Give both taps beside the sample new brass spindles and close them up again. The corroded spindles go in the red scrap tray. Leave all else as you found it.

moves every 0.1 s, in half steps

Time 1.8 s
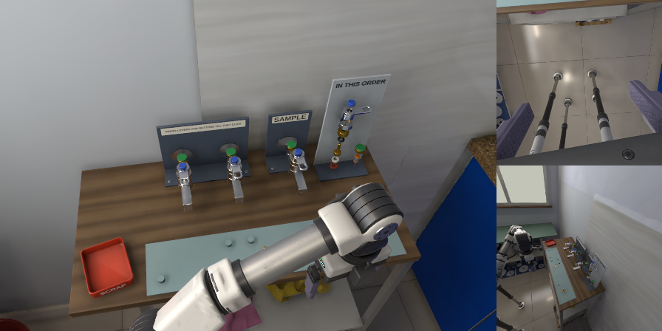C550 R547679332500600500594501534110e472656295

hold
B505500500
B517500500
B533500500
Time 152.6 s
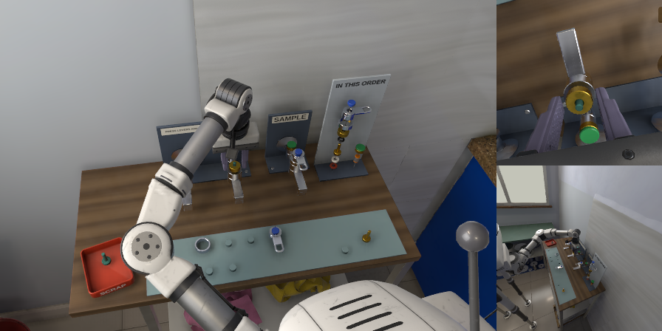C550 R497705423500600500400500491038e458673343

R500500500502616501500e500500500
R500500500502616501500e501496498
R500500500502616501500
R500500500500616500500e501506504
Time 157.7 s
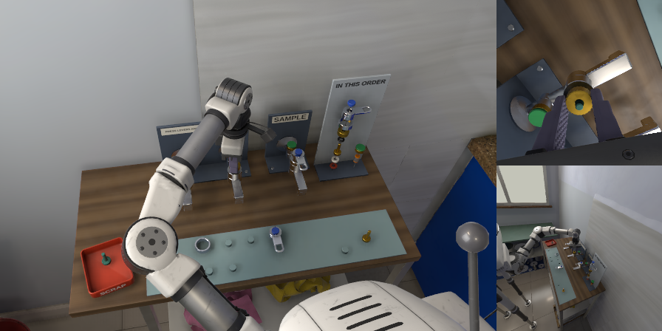C550 R497705423500600501498501400027e461664340

R501494498
hold
R500498500500500500500
hold
hold
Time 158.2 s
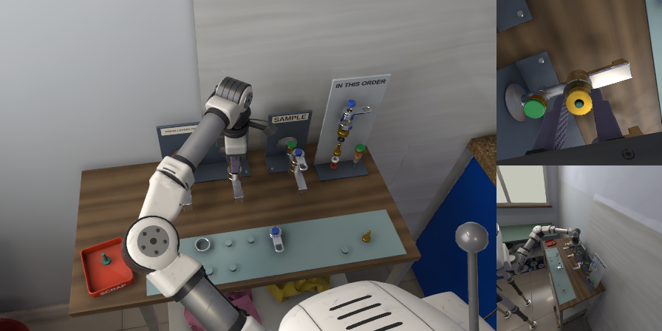C550 R497704422500600500510500400027e461662340

R500488500
R500476500
R500468500
R500470500500508500500
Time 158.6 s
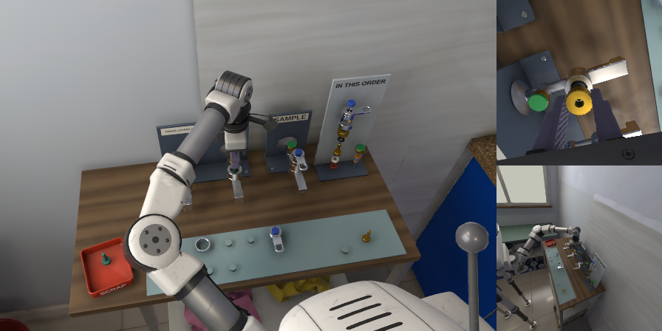C550 R497699422500600500509500400027e462661340

R499480502500546500500
R499492502500588500500
R500500500500610500500
R500500500502616501500e489534513
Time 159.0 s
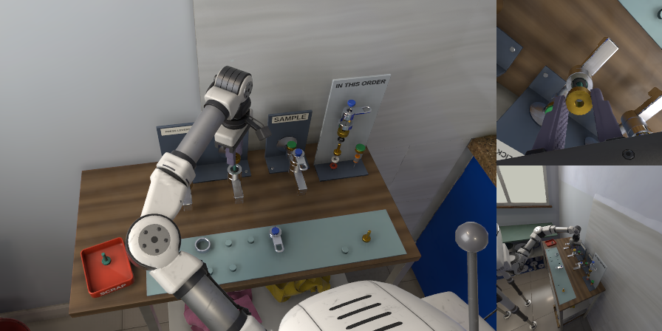C550 R497697423500600500449500414027e462663341

R500500500502616501500
R500500500502616501500
R500500500502616501500
R500498500502616501500
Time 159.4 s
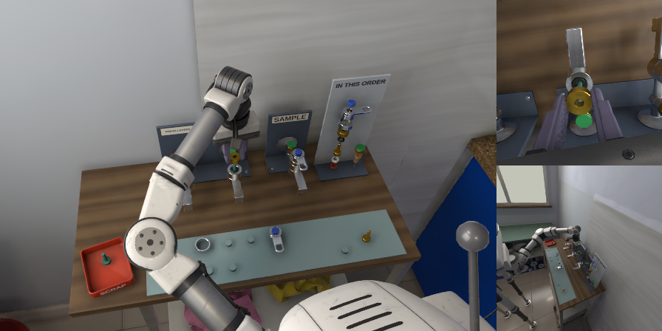C550 R497697423500600500402500480027e460669344

R500500500500616500500e501502503
R500500500499616502500
R500498500502614501500
R503498499502610501500e499494496
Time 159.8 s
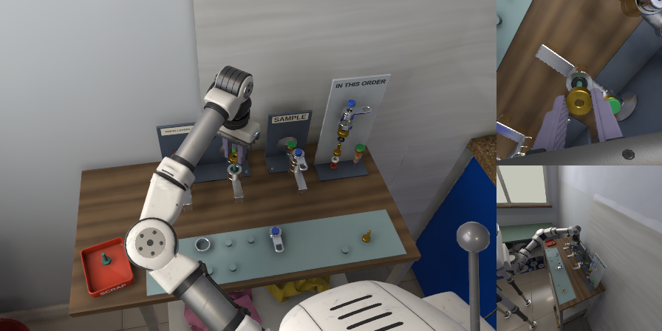C550 R497697423500600500419500558027e460671345

R506496494500584500500
R514490486500556500500
R533496473500540500500
R549506458500536500500
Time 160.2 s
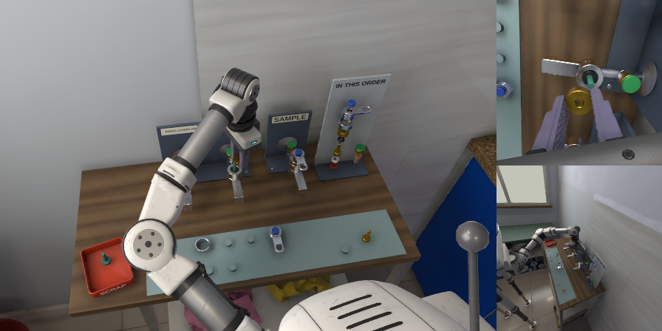C550 R500696420500600500446500584027e460670344

R563516448500538500500e489504488
R566522445500536500500
R566528445500536500500
R566534445499536497500
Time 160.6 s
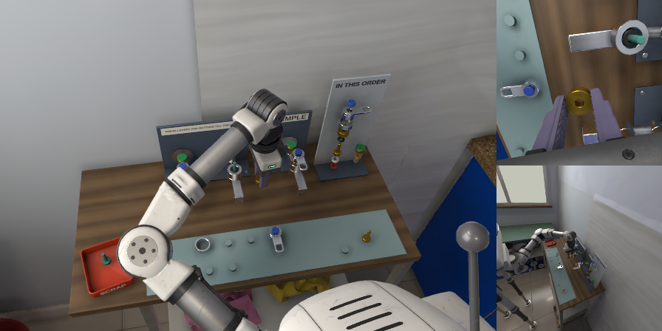C550 R515702407500600501474499597027e458671342

R564540446498536499500e495506496
R563542448498536499500e497492490
R560546449500536500500e499500497
R558550450501536498500e499516508
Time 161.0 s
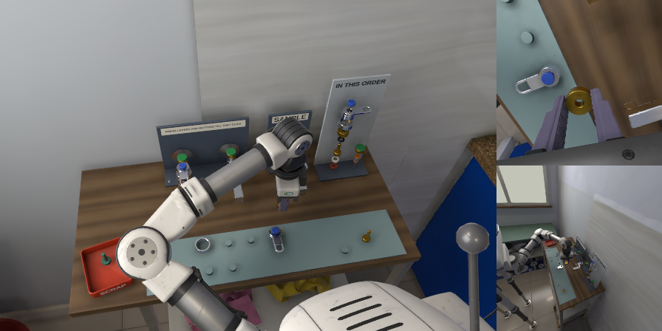C550 R528711396500600501500499600027e457672341

R551556457499536497500e498530516
R542558464498536499500
R530556475500538500500
R518550485500534500500
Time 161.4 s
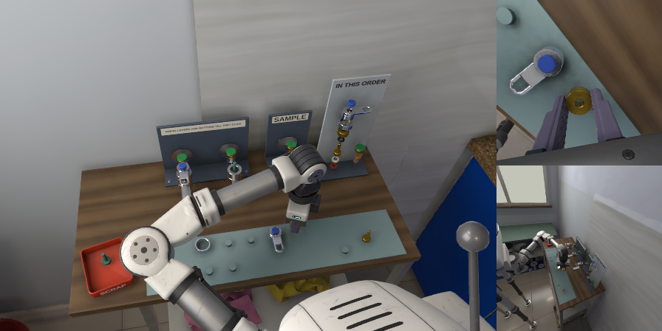C550 R536722390500600500524500597027e457678344

R506538494500522500500
R501528498
R500520500
R500514500
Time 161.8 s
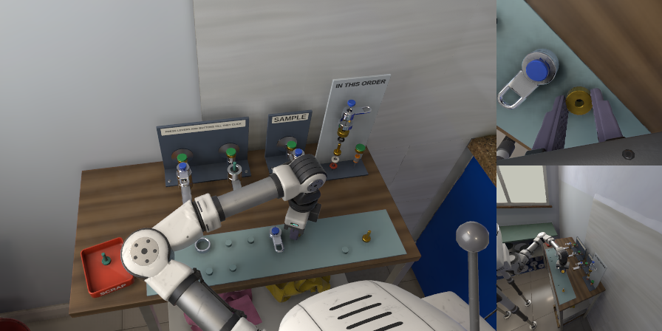C550 R536728389500600500533500594027e457682345

hold
hold
R499508502500500500510
R499508502501500498509
hold
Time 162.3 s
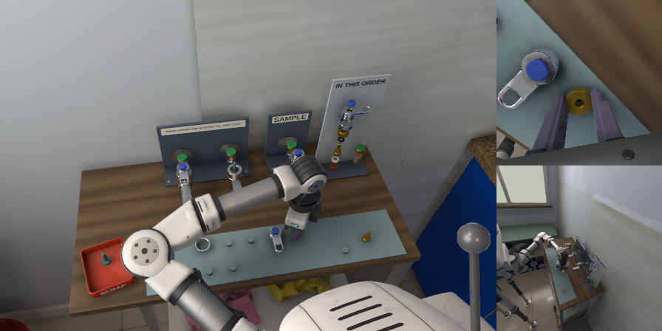C550 R536728389500600501533500594027e457682345

hold
hold
R500500500
R501488498
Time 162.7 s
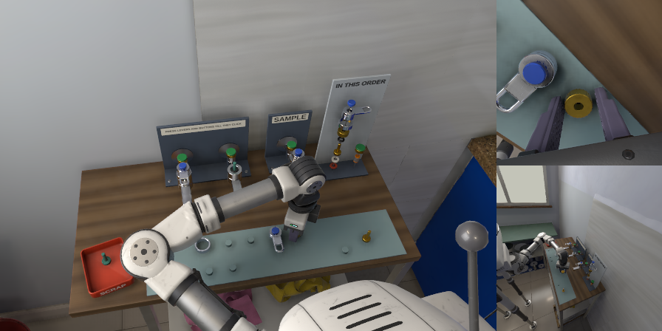C550 R536730389500600500533499594036e456683345

R500470500
R494454504499508502500
R485446512499522502500
R474444520500532500500e500478489
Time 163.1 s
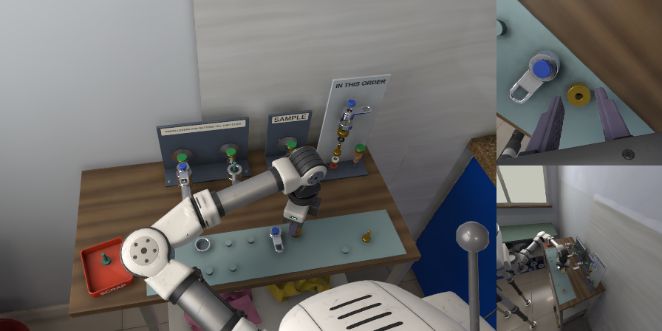C550 R535721390500600500540500592036e457680345

R463446534500534500500e497466480
R452452540500536500480e499474485
R449456543500536500500e498484489
R445462547500536500500e500476487
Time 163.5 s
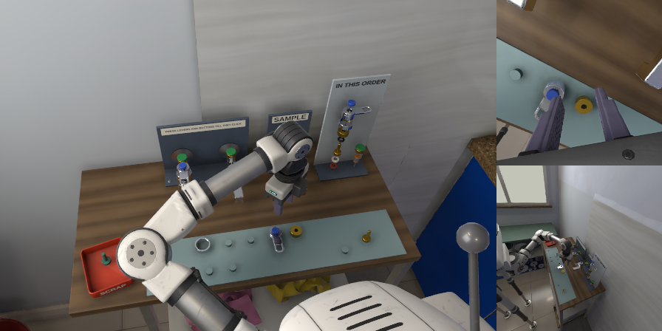C550 R526711398501600500562500579036e457675342

R443464548502536501500e502476488
R443468548502536501500
R442470550502536501500
R442474552501536503500e507490505
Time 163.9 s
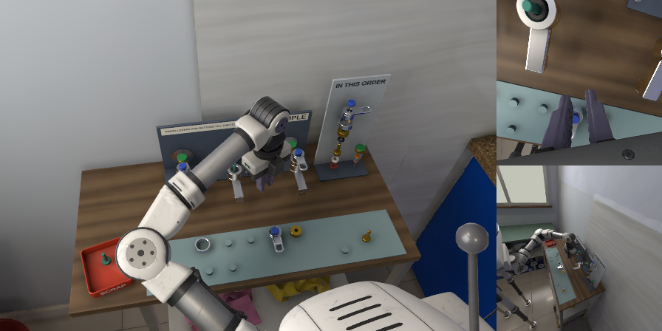C550 R514703408501600500580500560016e457673341

R440476551501536503500e511474500
R443478548502536501500e509482503
R446484545502536501500
R454494541502536501500
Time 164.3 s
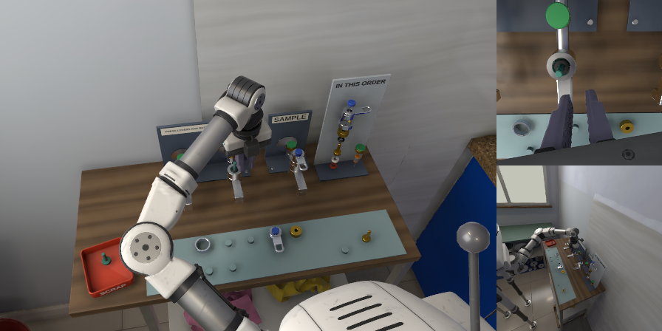C550 R502699418500600500593500538016e459670342

R463502532500536500500
R476514519499528502500
R490528509501514503500
R499536502502504501500
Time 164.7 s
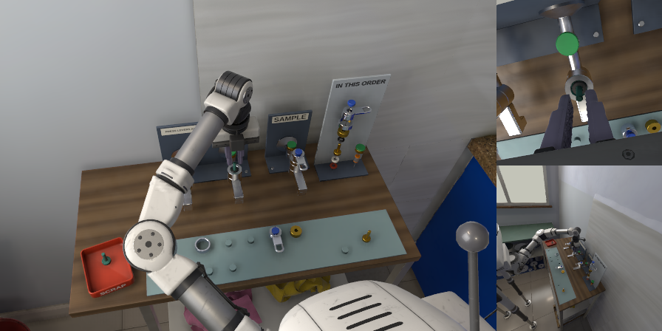C550 R497702423500600500598500519016e459673345

R500534500
R500528500
R500522500
R501514498
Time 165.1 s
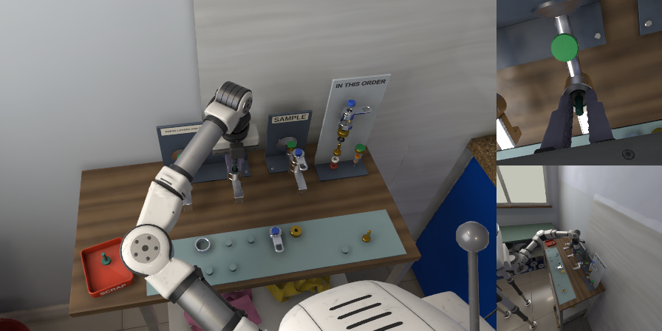C550 R497708423500600500598500519016e458676344

hold
R500506500500500500484
hold
hold
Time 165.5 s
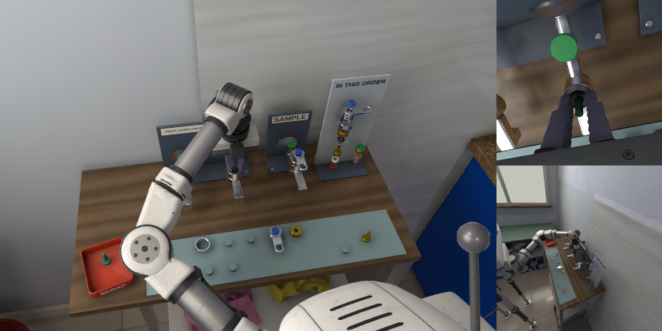C550 R497708423499600501598501519011e458676344

hold
hold
hold
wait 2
R502482501
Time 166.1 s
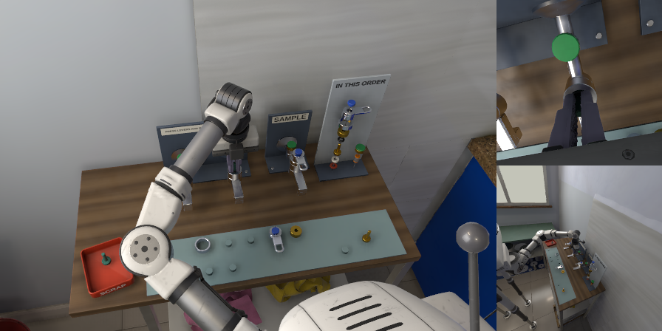C550 R497708423499600501598500519006e458676344

R499458497
R481438481500498500500
R460434463500494500500
R437450444500492500500
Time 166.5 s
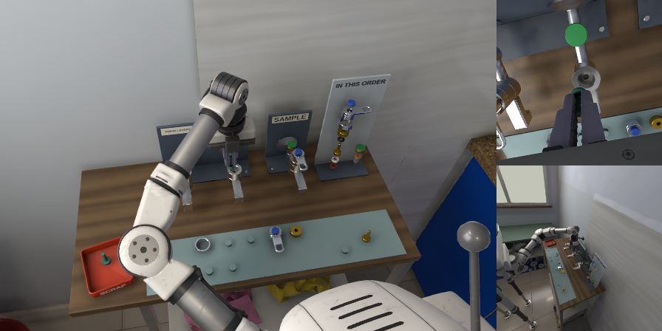C550 R493697419500600501598500521006e457671341

R425468431498492499500
R417484424498494499500e463476406
R415492421500494500500e466476399
R415498421500494500500e468494404
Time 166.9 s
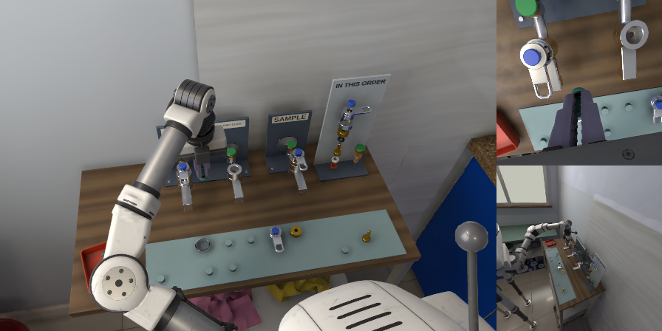C550 R476693404500600501597500525006e449668322

R417504422500492500500
R415510423498492499500
R415512423497494501500e479514414
R417516424499494502500e490496407
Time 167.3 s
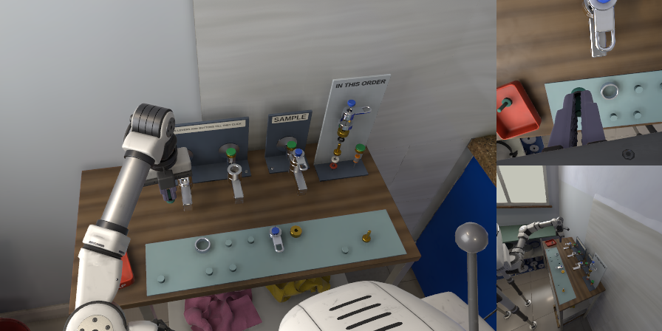C550 R458694388500600500595500530006e444671304

R417518424500492500500e495498407
R417522424500492500500e496512416
R418528425500494500500e495524424
R420536427500494500500
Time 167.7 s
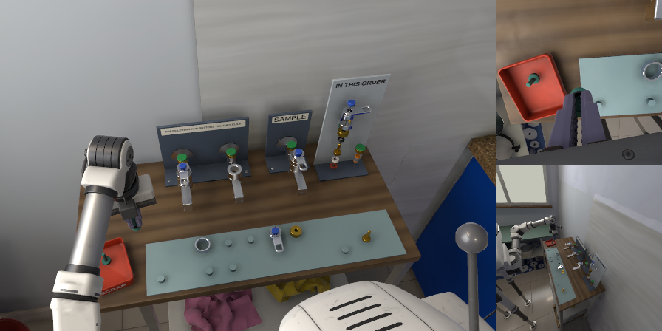C550 R441699372500600501594499535006e443673285

R425542431499494502500e503518431
R436550441497492501500e511502438
R450550455500492500500e508504452
R471542475500494500500
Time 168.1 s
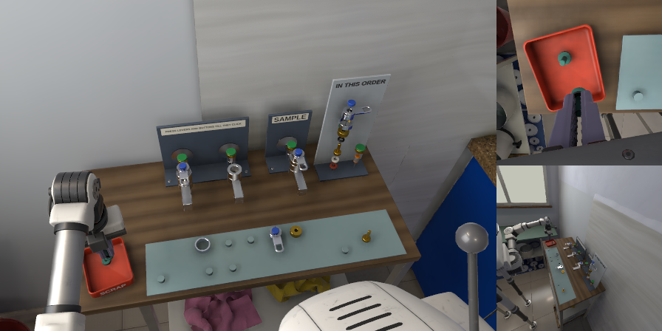C550 R427709360500600500592500540006e444676273

R487532489500494500500
R497518497
hold
hold
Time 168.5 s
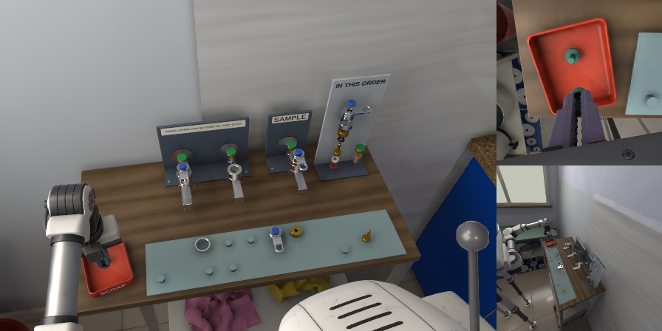C550 R425713358500600500591500542006e444678271

hold
R500518500
R500538500
R501546498
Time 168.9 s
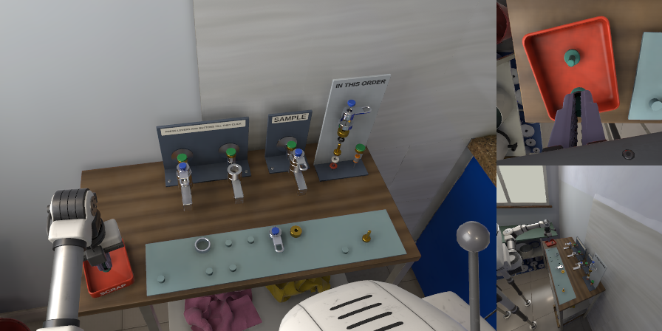C550 R425718358500600500591500542006e443680270

R501542498
R501536498
R500532500
R500524500
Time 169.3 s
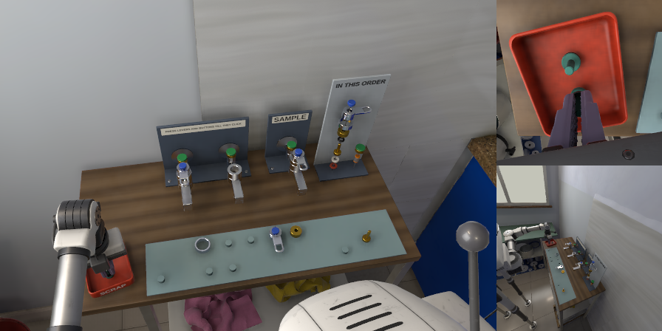C550 R425726358500600500591500542006e443684269

R500518500
R500510500
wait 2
R500504500500500500507
R500500500500500500521
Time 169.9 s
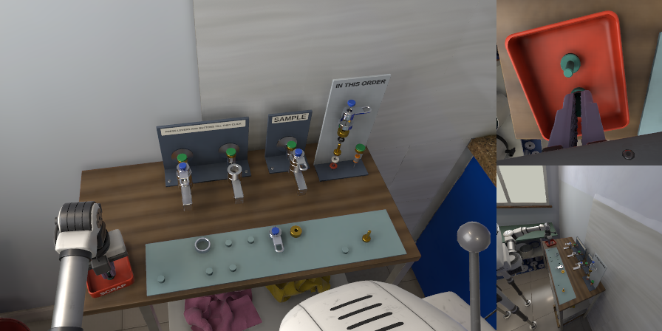C550 R425727358500600500591500542006e442684269

hold
hold
hold
hold
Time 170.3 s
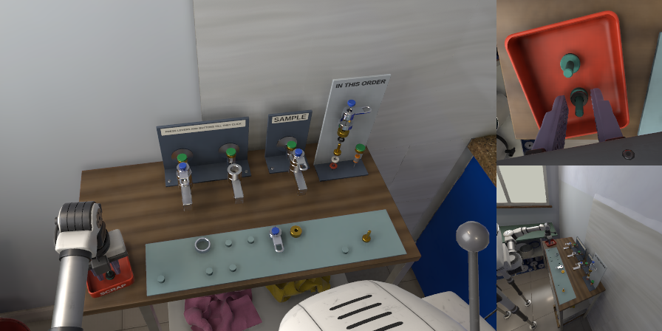C550 R425727358500600500591500542027e442685269

hold
hold
R500502500
R500506500500500500497
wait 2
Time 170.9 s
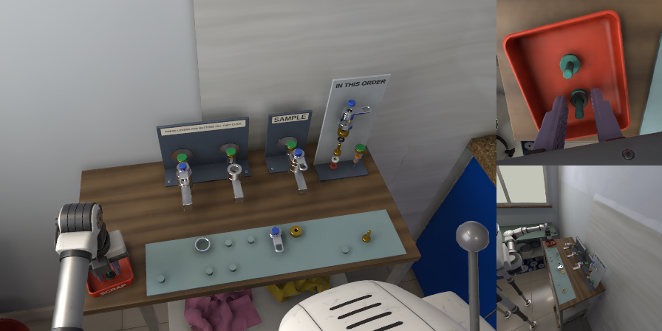C550 R425728358500600500591500542024e442685269

hold
R500500500500500500497
hold
R500500500500500500497
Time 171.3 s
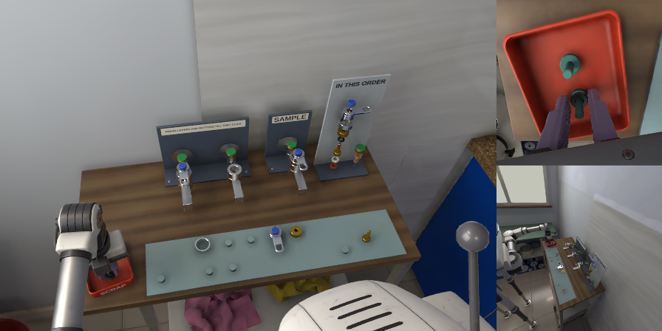C550 R425728358500600500591500542021e442685269

hold
R500500500500500500497
hold
R500500500500500500497
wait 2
R500492500
R500482500
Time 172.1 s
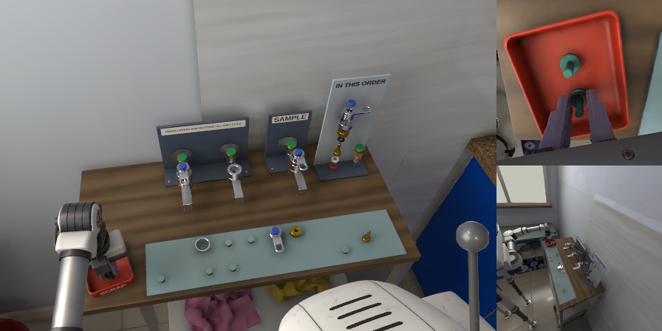C550 R425727358500600500591500542018e442685269

R500472500
R501466498
R500460500
R504458501
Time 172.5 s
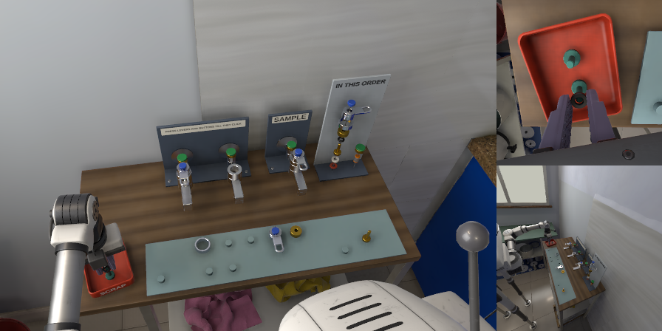C550 R425719357500600500591500542018e443681269

R524458504
R552460510500504500500
R579466515
R600474518500504500500
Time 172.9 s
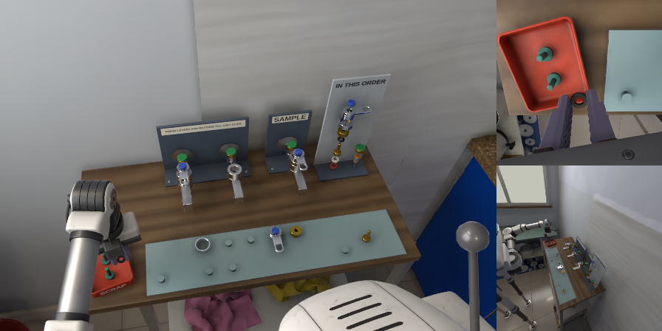C550 R437711360500600500591500541018e444677271

R610480520498504499500e505472517
R612484520498506499500e505470523
R611488522e505470529
R611490522501504498500e503474533
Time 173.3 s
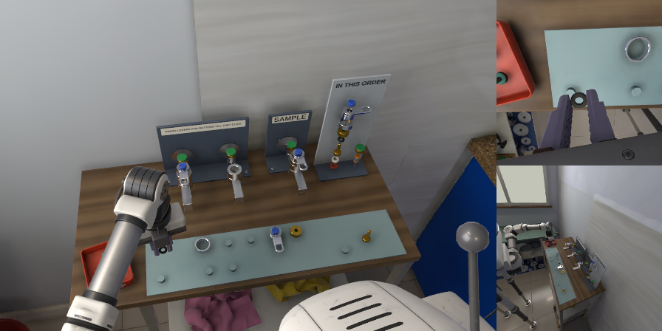C550 R461708364499600500593501538018e445671275

R610492520501504498500e503474539
R610492520501506498500e505472546
R611494522e507470553
R611496522501504498500e501486568
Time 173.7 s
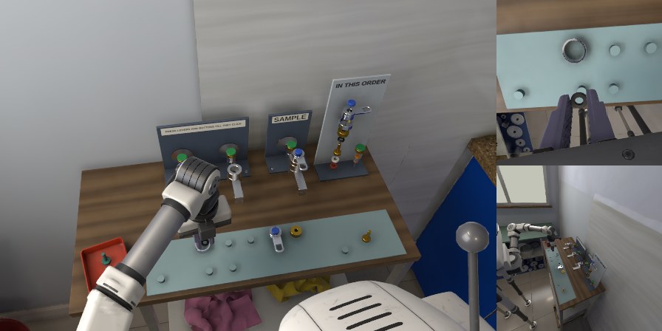C550 R484707368499600500594500535018e446664285

R611496522499506497500e497498582
R609496521e503496588
R609498521500504500500e508502598
R609500521500504500500e515500603
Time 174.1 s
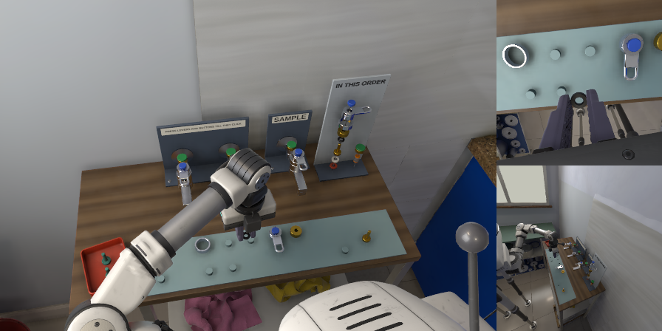C550 R507706373499600500595501531018e447663303

R611500522501506498500e520508611
R609500521501506498500e531502611
R609502521e538510615
R609502521500504500500e551498609
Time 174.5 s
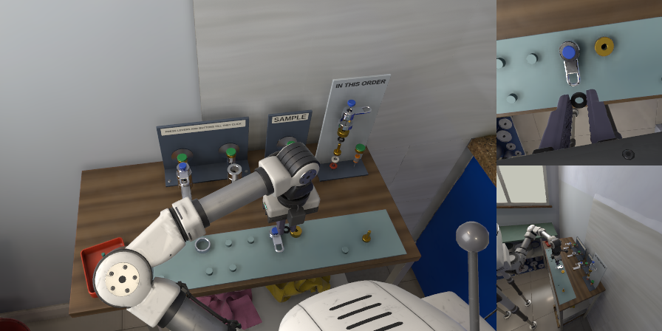C550 R530706377500600500596500528018e453664326

R611504522500506500500e560502608
R611506522e567506604
R611508522501504498500
R609510521501504498500e579506589
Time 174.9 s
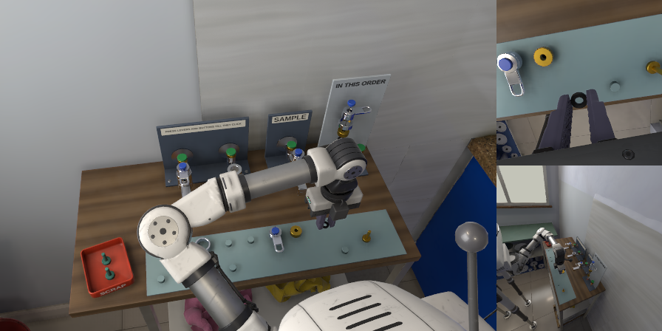C550 R554707382499600500597501525018e467664348

R609512521501506498500e583518589
R607516521e587514577
R595520519500504500500
R578522515500504500500
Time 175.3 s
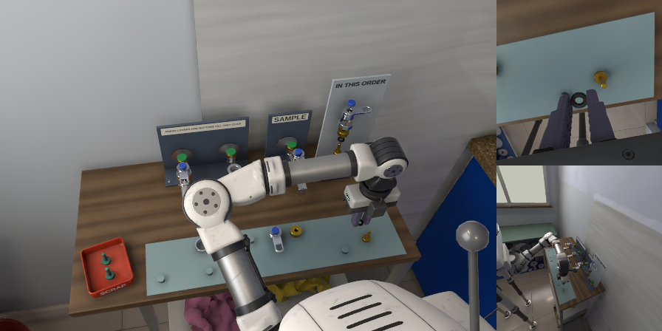C550 R575711385499600500598501522018e485666364

R549522511501506498500
R525520507
R508514503
R502504501500502500500
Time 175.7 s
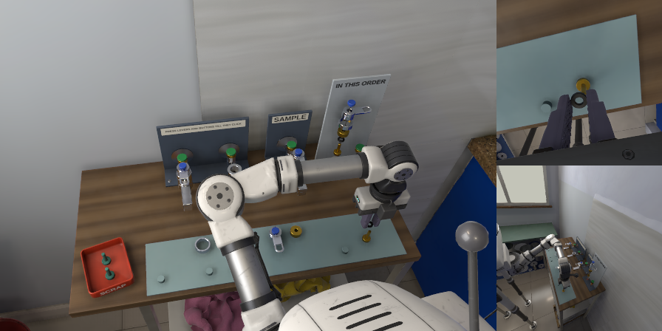C550 R580715387500600500598500520018e491667368

R500500500
hold
R501502498
R506514494
R510526491
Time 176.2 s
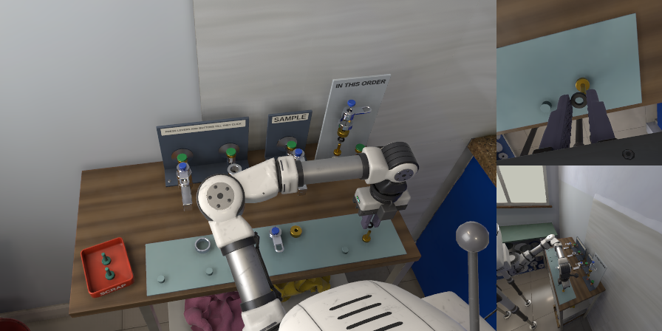C550 R581716386500600500598500519018e491668368

R507526492
R503518497
R500522500
R500530500
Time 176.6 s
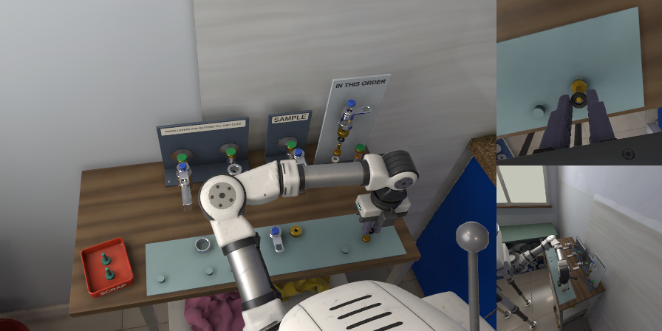C550 R582721385500600500598500519018e492669369

R500534500
R501528498
R500522500
R500516500
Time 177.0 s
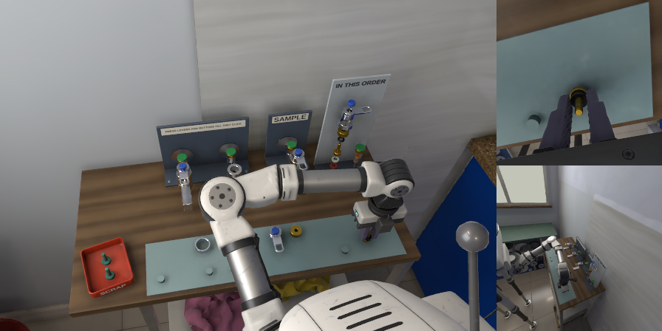C550 R582727385500600500598500519018e491672370

R500510500
hold
hold
R500504500500500500508
hold
